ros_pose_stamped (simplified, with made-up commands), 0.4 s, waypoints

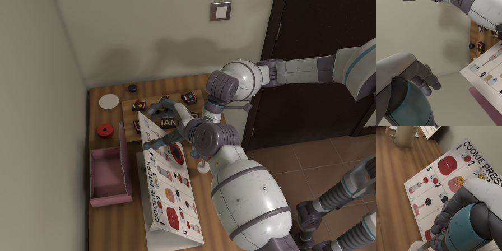R 578 -191 1039, 1 0 -100, 70 71 1, 2, tips 22 47 153, 30 69 155, 6 69 154. L 748 -170 1247, 84 -22 -50, 25 97 0, 92, tips 21 -2 154, 30 -114 155, 5 -114 154. Base. Camera 746 412 2022, -11 -59 -80, -98 18 0
right_pose: {position: {x: 0.5778, y: -0.1915, z: 1.0389}, orientation: {x: 0.378, y: 0.926, z: 0.002, w: 0.005}}
right_gripper: {position: 0.0017}
right_thumb: {thumb_x: 0.0215, thumb_y: 0.0468, thumb_z: 0.1530}
right_index: {index_x: 0.0299, index_y: 0.0686, index_z: 0.1548}
right_middle: {middle_x: 0.0059, middle_y: 0.0692, middle_z: 0.1543}
left_pose: {position: {x: 0.7481, y: -0.1704, z: 1.2474}, orientation: {x: 0.112, y: 0.859, z: -0.063, w: 0.496}}
left_gripper: {position: 0.0917}
left_thumb: {thumb_x: 0.0213, thumb_y: -0.0018, thumb_z: 0.1536}
left_index: {index_x: 0.0300, index_y: -0.1142, index_z: 0.1546}
left_middle: {middle_x: 0.0053, middle_y: -0.1136, middle_z: 0.1542}
base: {forward: 0.0000, left: 0.0000, turn_left: 0.000}

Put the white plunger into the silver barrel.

right_pose: {position: {x: 0.5584, y: -0.2322, z: 1.1441}, orientation: {x: 0.378, y: 0.926, z: 0.001, w: 0.003}}
right_gripper: {position: 0.0001}
right_thumb: {thumb_x: 0.0225, thumb_y: 0.0516, thumb_z: 0.1520}
right_index: {index_x: 0.0295, index_y: 0.0653, index_z: 0.1533}
right_middle: {middle_x: 0.0060, middle_y: 0.0681, middle_z: 0.1538}
left_pose: {position: {x: 0.7485, y: -0.1702, z: 1.2482}, orientation: {x: 0.112, y: 0.859, z: -0.063, w: 0.496}}
left_gripper: {position: 0.0921}
left_thumb: {thumb_x: 0.0214, thumb_y: -0.0012, thumb_z: 0.1536}
left_index: {index_x: 0.0300, index_y: -0.1138, index_z: 0.1546}
left_middle: {middle_x: 0.0054, middle_y: -0.1138, middle_z: 0.1542}
base: {forward: 0.0001, left: 0.0000, turn_left: 0.000}
